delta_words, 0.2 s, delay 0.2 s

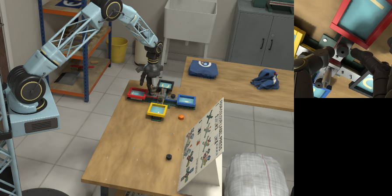R 94 1039 1814, 1 100 -4, -30 4 95, 32, tips 0 -29 176, 30 96 176, 0 26 178, -30 97 176. Base. Camera 1117, 4 52 85, 100 -7 0

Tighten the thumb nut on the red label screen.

R near 1 ccw 47 open 1t500500500i500525484m500501500r500523484 B500500500
